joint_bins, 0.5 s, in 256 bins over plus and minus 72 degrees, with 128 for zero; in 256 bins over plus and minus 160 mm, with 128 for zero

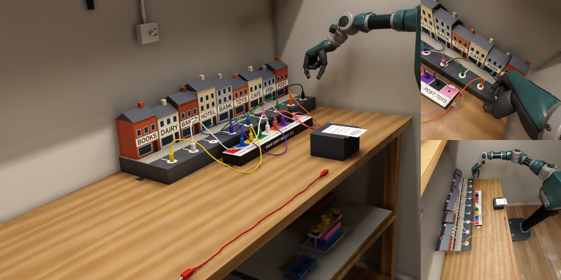R joints 81 64 -84 59 109 -50 -16, 652 -449 166, 2 22 -98, 99 10 5, 13, tips 15 27 124, 15 66 125, 7 44 74, -10 40 66, -21 39 59. Torso joints 693. Base. Camera -219 1170 550, 62 -71 -32, -77 -64 -8

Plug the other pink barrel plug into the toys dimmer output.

109 120 133 123 159 136 127 34 128 128 128 128 128 128 128 128 128 128 128 128 128 128 128 128 128 128 128
